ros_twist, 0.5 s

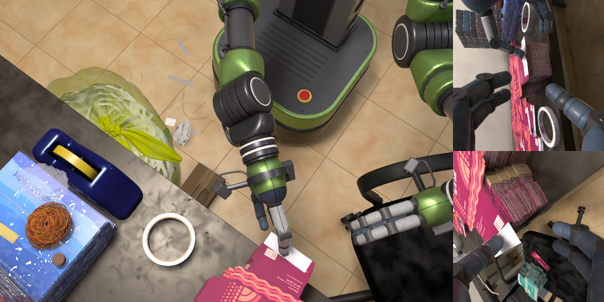R 686 317 58, 39 54 -74, -44 -60 -67, 56, tips 0 -37 145, 12 35 146, -12 36 146. L 610 428 100, 77 -56 -31, -25 17 -95, 39, tips 0 29 145, 12 -27 146, -12 -27 147. Camera 842 321 836, -27 -20 -94, -60 80 1

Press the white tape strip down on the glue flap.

right_twist: {linear: {x: 0.001, y: 0.001, z: 0.030}, angular: {x: 0.00, y: 0.00, z: 0.00}}
right_gripper: {position: 0.055}
right_thumb: {thumb_x: 0.000, thumb_y: 0.000, thumb_z: 0.000}
right_index: {index_x: 0.000, index_y: 0.000, index_z: 0.000}
right_middle: {middle_x: 0.000, middle_y: 0.000, middle_z: 0.000}
left_twist: {linear: {x: 0.000, y: 0.000, z: 0.000}, angular: {x: 0.00, y: 0.00, z: 0.00}}
left_gripper: {position: 0.039}
left_thumb: {thumb_x: 0.000, thumb_y: 0.000, thumb_z: 0.000}
left_index: {index_x: 0.000, index_y: 0.000, index_z: 0.000}
left_middle: {middle_x: 0.000, middle_y: 0.000, middle_z: 0.000}
